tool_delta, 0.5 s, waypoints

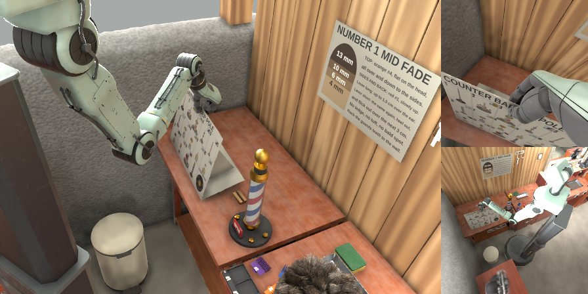R -41 796 1182, -31 94 16, 91 24 34, 0, tips 19 48 148, 30 64 150, 8 65 149, -13 52 68. Base. Camera 1836, 3 64 77, 100 -5 0

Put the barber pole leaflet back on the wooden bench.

R504539499515499504500t503522491i497486494m499491496r500500500 B500500500
